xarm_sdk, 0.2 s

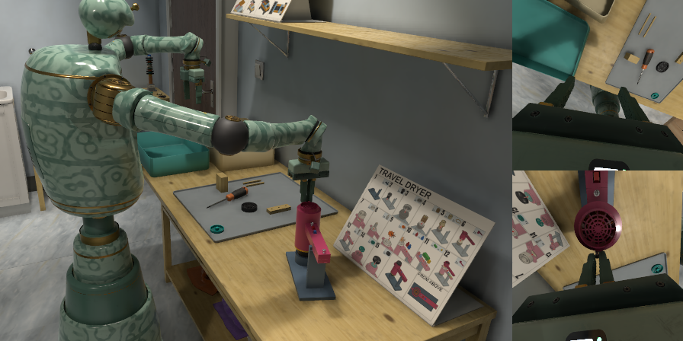R 544 -395 197, 0 -1 -100, -99 16 0, 8. L 439 302 350, 0 0 -100, 19 -98 0, 80. Base. Camera -168 -1437 792, 43 82 -38, 89 -45 3
right.set_servo_cartesian([544.3, -395.3, 197.1, -179.8, -0.5, -99.4])
right.set_gripper_position(61)
left.set_servo_cartesian([439.3, 301.6, 350.1, 179.9, -0.1, 10.7])
left.set_gripper_position(618)
base.move(0.0, 0.0, 0.0)

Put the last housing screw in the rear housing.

right.set_servo_cartesian([541.0, -396.1, 192.7, -179.3, -0.1, -99.4])
right.set_gripper_position(46)
left.set_servo_cartesian([439.4, 301.6, 350.0, 179.9, -0.1, 10.7])
base.move(-0.1, 0.1, 0.0)
